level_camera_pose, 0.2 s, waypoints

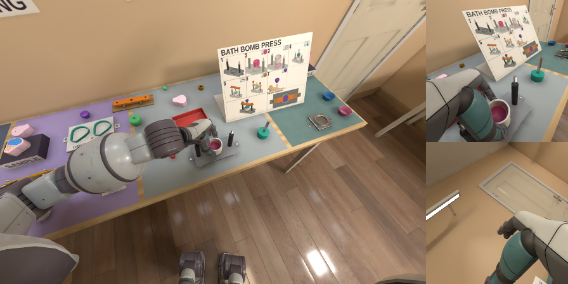R 465 -62 302, -73 -5 68, 68 -20 71, 119, tips 21 -14 152, 30 130 154, 6 130 155. L 3 536 314, 40 91 -6, -15 0 -99, 34, tips 22 -21 153, 22 -94 154, 9 -56 79. Base. Head 4 59. Camera 592, 0 85 52, 100 0 0
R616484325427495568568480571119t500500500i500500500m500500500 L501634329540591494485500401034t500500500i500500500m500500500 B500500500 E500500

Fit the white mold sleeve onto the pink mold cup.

R616485325427496569568481571119 L501634329540591494485500401018t500496500i500504500m500501501
